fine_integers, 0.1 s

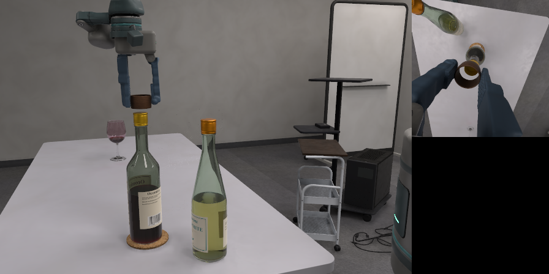R 705 117 333, 0 0 -100, 81 58 0, 44. Camera 195 731 417, 46 -87 -21, -89 -46 -1
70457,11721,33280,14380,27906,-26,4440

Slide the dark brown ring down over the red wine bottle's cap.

70562,11888,31824,14373,27895,-21,3472
